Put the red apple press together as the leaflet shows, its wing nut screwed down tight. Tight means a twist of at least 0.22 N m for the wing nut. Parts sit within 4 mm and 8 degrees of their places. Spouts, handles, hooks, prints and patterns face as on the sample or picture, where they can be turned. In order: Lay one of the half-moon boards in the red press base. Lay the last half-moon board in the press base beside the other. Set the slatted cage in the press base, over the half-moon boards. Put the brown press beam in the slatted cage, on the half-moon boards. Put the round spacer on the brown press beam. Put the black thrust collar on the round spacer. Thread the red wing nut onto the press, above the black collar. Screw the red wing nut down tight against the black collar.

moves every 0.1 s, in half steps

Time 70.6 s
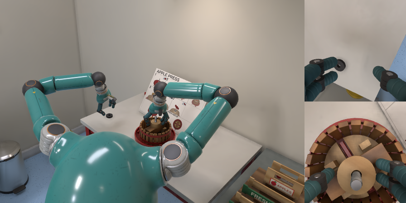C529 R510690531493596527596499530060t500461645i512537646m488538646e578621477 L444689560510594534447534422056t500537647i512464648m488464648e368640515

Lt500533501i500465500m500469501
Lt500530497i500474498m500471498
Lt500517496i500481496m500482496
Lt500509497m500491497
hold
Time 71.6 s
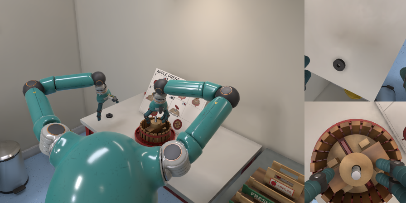C529 R511684529493596527596498530060t500461645i512537646m488538646e578619475 L443689562510594533450533420126t500573646i512428647m488428647e368640515

R535438472499502494500e517472458 L496512521494486497500t500488500i500512500m500512500
R561442467501500494500 L497512527493482495500t500491500i500511500m500511500
R582454462501500492500 L495510529491478495500t500493500i500511500m500512500
R594468461501502490500 L497512530490474497500t500494500i500511500m500512500
R600482460501502488500 L495512531490472497500t500494500i500511500m500511500
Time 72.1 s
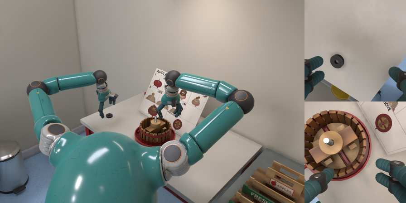C529 R528670520500596528596492528060t500461645i512537646m488538646e588617459 L442693569508596527467528410093t500558646i512447647m488448647e372642518

R602492462499502488500 L495512531491472495500t500493500i500512496m500512495
R605502464499502488500e544526423 L495510531491472495500t500493500i500512492m500512491
R603514464501502488500e538530423 L495510529492472497500t500492500i500513486m500512486
R595524465501502490500e534536426 L495510529492472497500t500491496i500504493m500504493
R581532469499502492500e527536435 L497512528492472497500t500491493i500503493m500503493
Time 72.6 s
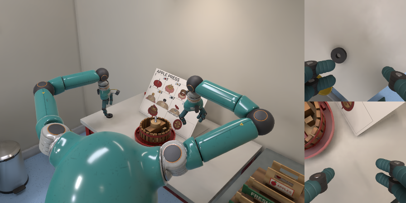C529 R556672510510595529595482527060t500461645i512537646m488538646e600625438 L441696577506598520493520402063t500546645i512466635m488466635e377645521

R560530477499500494500 L495512529490472499500t500491490i500502496
R537524488 L495512529490472499500t500492490
R517516494500500498500 L495512529492472499500t500496494e527502511
L495514527492472499500t500497496e527498509
L497514528492472499500t500498498m500501500e531504511
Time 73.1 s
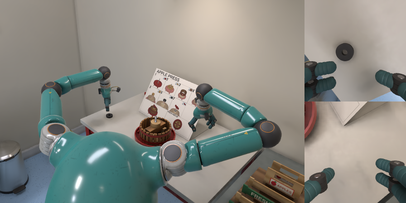C529 R565678507513595529594479527060t500461645i512537646m488538646e602630430 L440699584503599511519511402051t500535633i512468631m488467631e385646525

L497516528492472501500t500499502i500502500m500503500
L495522527492472501500t500501501i500499500m500501500
L497522525494474501500t500499498i500499500m500499500
L496524521494476501500i500499500
L498524516494478503500m500499500
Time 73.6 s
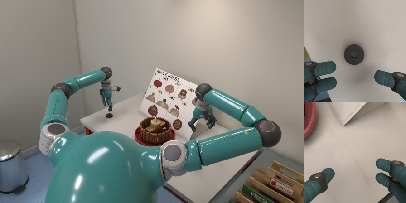C529 R565678507513595529594479527060t500461645i512537646m488538646e602629431 L439705591501600504543503410049t500534631i512468631m488468631e394649528

L499524510496484502500t500500499
L499522506498486500500
L498518504498490500500
L500514502
L500510500
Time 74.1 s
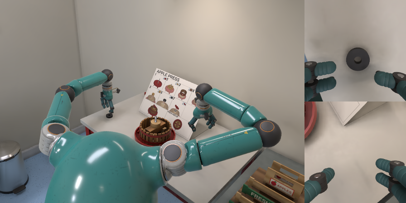C529 R565678507513595529594479527060t500461645i512537646m488538646e602629431 L439710592499600501553501415049t500533630i512468631m488468631e398653529

hold
hold
hold
L506514499
L510528499
